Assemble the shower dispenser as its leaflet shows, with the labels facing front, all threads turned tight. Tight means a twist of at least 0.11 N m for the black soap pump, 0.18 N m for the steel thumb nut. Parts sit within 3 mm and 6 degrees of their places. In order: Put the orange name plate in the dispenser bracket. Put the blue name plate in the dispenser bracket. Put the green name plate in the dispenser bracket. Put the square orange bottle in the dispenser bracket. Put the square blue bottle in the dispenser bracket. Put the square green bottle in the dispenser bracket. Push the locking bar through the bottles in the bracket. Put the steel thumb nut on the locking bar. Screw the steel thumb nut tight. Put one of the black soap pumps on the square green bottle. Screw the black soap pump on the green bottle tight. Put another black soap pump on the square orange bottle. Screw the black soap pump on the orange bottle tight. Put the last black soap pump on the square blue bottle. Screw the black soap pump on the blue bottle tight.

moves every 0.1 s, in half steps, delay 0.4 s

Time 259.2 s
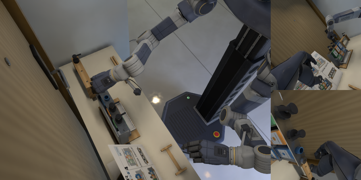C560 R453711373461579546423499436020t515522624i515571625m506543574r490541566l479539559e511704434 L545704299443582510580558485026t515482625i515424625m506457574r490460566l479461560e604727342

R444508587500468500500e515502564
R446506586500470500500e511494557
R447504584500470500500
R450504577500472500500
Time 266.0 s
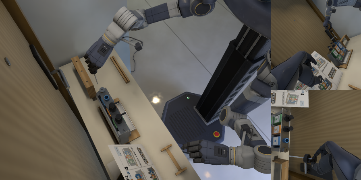C560 R452680378445581521464500407008t515531624i515564625m507545562r490543556l478542551e498686452 L545704299443582510580558485026t515482625i515424625m506457574r490460566l479461560e604728342

R521504473e500492478
R512502487
hold
hold
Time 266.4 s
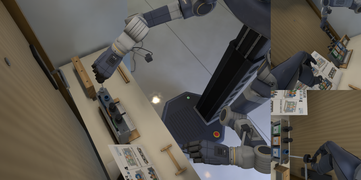C560 R461678366446581523460500408008t515531624i515564625m507545562r490543556l478542551e496683440 L546704299443582510580558485026t515482625i515424625m506457574r490460566l479461560e604728342

hold
hold
hold
R501500504
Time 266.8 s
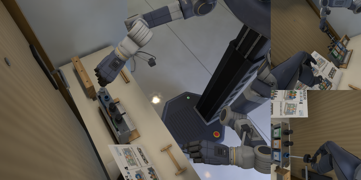C560 R463679363446580524459500409008t515531624i515564625m507545562r490543556l478542551e496681437 L546704299443582510580558485026t515482625i515424625m506457574r490460566l479461560e604728342

hold
R500498502
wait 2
R502512502498500500500
R502526502496500501500
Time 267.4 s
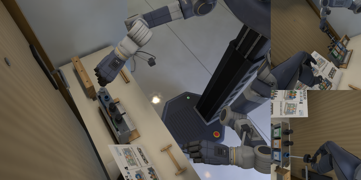C560 R462679364446581524460500409008t515531624i515564625m507545562r490543556l478542551e496682438 L546704299443582510580558485026t515482625i515424625m506457574r490460566l479461560e604728342

R501542504496496501500
R501550504498492502500
R501556504500484502500
R503556504500476500500
R503554504500474500500
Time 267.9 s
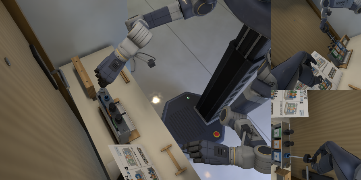C560 R462681364446581523460499409008t515531624i515564625m507545562r490543556l478542551e497684439 L546704299443582510580558485026t515482625i515424625m506457574r490460566l479461560e604728342

R503550504500478500500e522532537
R503548504500486500500e518526527
R500542502498494500500
R502534502
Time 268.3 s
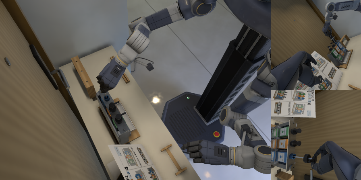C560 R462694364443580516470498404008t515531624i515564625m507545562r490543556l478542551e502693445 L546704299443582510580558485026t515482625i515424625m506457574r490460566l479461560e604728342

R502526502
Rt500511497i502487496
hold
R500498502
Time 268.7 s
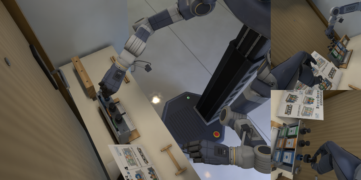C560 R462704364441580509481498402008t515531624i515564625m507545562r490543556l478542551e506700451 L546704299443582510580558485026t515482625i515424625m506457574r490460566l479461560e604728342

hold
R502500502
R502502502
R502504502
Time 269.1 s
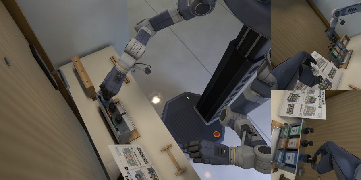C560 R462708364441580509481498402008t515531624i515563625m507545562r490543556l478542551e508702452 L546704299443582510580558485026t515482625i515424625m506457574r490460566l479461560e604728342

R502506502
R502508502
R502508502
R502510502
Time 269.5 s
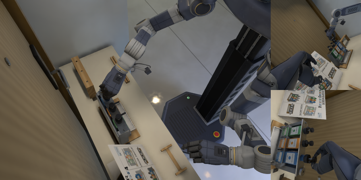C560 R462708364441580509481498402008t514531624i515563625m507545562r490543556l478542551e508702452 L546704299443582510580558485026t515482625i515424625m506457574r490460566l479461560e604728342

R502510502
R502510502
R502510502
R502510502502502500500t503512497
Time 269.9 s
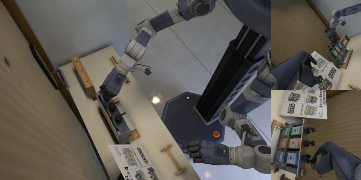C560 R462710364441580509481498402008t514531624i515563625m507545562r490543556l478542551e509703452 L546704299443582510580558485026t515482625i515424625m506457574r490460566l479461560e604728342

R500498502500500500500
hold
hold
hold
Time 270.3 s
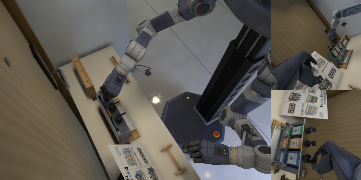C560 R462711364441580509481497402008t513531624i515563625m507545562r490543556l478542551e510704453 L546704299443582510580558485026t515482625i515424625m506457574r490460566l479461560e604728342

R502500502
hold
R502502502502502500500
R502506502
R502510500502502500500
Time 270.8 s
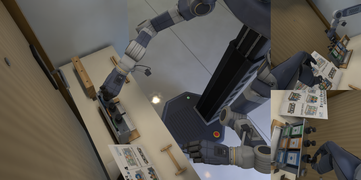C560 R462711364441580509481497402008t514531624i515563625m507545562r490543556l478542551e510704453 L546704299443582510580558485026t515482625i515424625m506457574r490460566l479461560e604728342

R502510500
R502510502
R500498502
hold
hold
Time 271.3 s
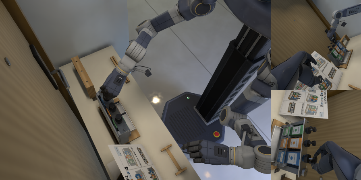C560 R462711364441580510480498402008t513531624i515563625m507545562r490543556l478542551e510704452 L546704299443582510580558485026t515482625i515424625m506457574r490460566l479461560e604728342

hold
hold
hold
R500504502498498500500
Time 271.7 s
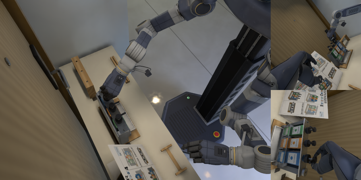C560 R462711364441580511480498402008t514531624i515563625m507545562r490543556l478542551e509704452 L545704299443582510580558485026t515482625i515424625m506457574r490460566l479461560e604728342

R502508502
R502510502t504512497
hold
hold
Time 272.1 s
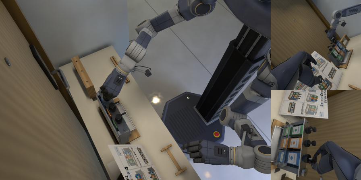C560 R462711364441580511480498402008t514531624i515563625m507545562r490543556l478542551e509704452 L546704299443582510580558485026t515482625i515424625m506457574r490460566l479461560e604728342

R500510500500520498500
R500512498500542498500
R499510496502550498500
R499506496502550498500
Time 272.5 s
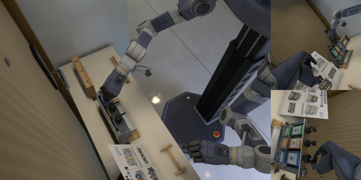C560 R462711364440580509481497402008t514531624i515563625m507545562r490543556l478542551e510704452 L546704299443582510580558485026t515482625i515424625m506457574r490460566l479461560e604728342

R499498496500550500500t503511497i502489497
R499496496500550502500
R499494496500548502500
R499496496500548502500t500510497i501490497
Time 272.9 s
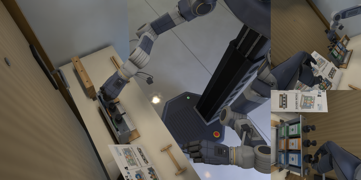C560 R462713364446581523458498409005t516533624i516561624m507545562r490543556l478542551e510704445 L546704299443582510580558485026t515482625i515424625m506457574r490460566l479461560e604728342

R497496496500548502500e497470442
R498496498500546502500t500508498i501492498
R500496500500528500500t500503499i500497499
R502496500500510500500t500499500i500501500
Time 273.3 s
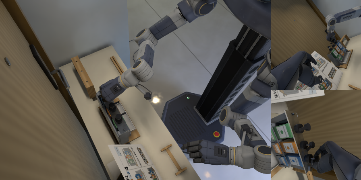C560 R462714363458581542428498431002t518535623i516559624m507545562r490543556l478542551e508701432 L546704299443582510580558485026t515482625i515424625m506457574r490460566l479461560e604728342

Rt500498500i500502500
Rt500497500i500503500
Rt500496500i500504500
Rt499489500i500510500m500499505r500498504l501498503
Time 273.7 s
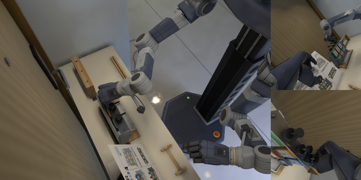C560 R462714363472581553410498456003t517534624i516560625m507545562r490543556l478542551e508696422 L546704299443582510580558485026t515482625i515424625m506457574r490460566l479461560e604728342

Ri500510500m500499506r500499503l500499503
Ri499506500m500500506r500498506l500499504
Rt499498500m500500506r500499504
Rt499499501m500500506r500500504
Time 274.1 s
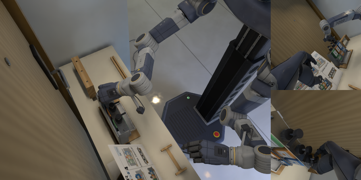C560 R462713363473580553410498456009t517530624i516564625m507545562r490543556l478542551e508696421 L546704299443582510580558485026t515482625i515424625m506457574r490460566l479461560e604728342

Rr500500502l501498503
Rr500500502l501498503
Rr500500502l501499503
Rr500500502
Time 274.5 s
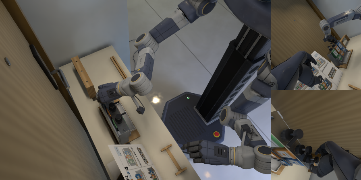C560 R462713363473580553410498456022t516521624i515573625m507544570r490541562l478541555e508696421 L546704299443582510580558485026t515482625i515424625m506457574r490460566l479461560e604728342

R502498500r500499501
R504490489r500499501
R505484475
R497488466
R485496466
